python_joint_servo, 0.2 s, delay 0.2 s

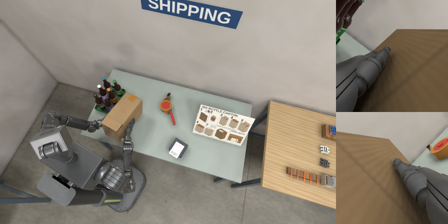R joints -6 8 -39 84 23 13 71, 428 72 919, 33 94 -2, 94 -33 -5, 26, tips 47 87 62, 22 122 79, 4 129 82, -15 122 81, -34 103 72. L joints 29 52 -93 90 76 49 67, 430 143 920, 32 -95 -1, -95 -32 5, 26, tips 47 -87 62, 23 -121 81, 3 -131 84, -14 -122 79, -33 -103 71. Torso joints 865. Base. Camera 126 -495 2370, 35 19 -91, 49 -87 0
right.servo_j([-0.099, 0.133, -0.675, 1.472, 0.404, 0.235, 1.247])
right.gripper.move(0.026)
right.move_thumb(0.047, 0.087, 0.062)
right.move_index(0.022, 0.122, 0.079)
right.move_middle(0.004, 0.129, 0.082)
right.move_ring(-0.015, 0.122, 0.081)
right.move_little(-0.034, 0.103, 0.072)
left.servo_j([0.513, 0.905, -1.626, 1.566, 1.330, 0.859, 1.175])
left.gripper.move(0.026)
left.move_thumb(0.047, -0.087, 0.062)
left.move_index(0.023, -0.121, 0.081)
left.move_middle(0.003, -0.131, 0.084)
left.move_ring(-0.014, -0.122, 0.079)
left.move_little(-0.033, -0.103, 0.071)
torso.move(0.865)
base.move(0.000, 0.000, 0.000)

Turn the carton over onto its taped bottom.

right.servo_j([-0.063, 0.006, -0.452, 1.696, 0.426, -0.381, 1.304])
right.gripper.move(0.022)
right.move_thumb(0.047, 0.088, 0.062)
right.move_index(0.022, 0.118, 0.084)
right.move_middle(0.004, 0.126, 0.088)
right.move_ring(-0.015, 0.121, 0.083)
left.servo_j([0.699, 0.993, -1.543, 1.764, 1.754, 0.401, 1.040])
left.gripper.move(0.023)
left.move_thumb(0.046, -0.087, 0.062)
left.move_index(0.023, -0.119, 0.083)
left.move_middle(0.004, -0.126, 0.089)
left.move_ring(-0.014, -0.120, 0.082)
left.move_little(-0.033, -0.103, 0.072)
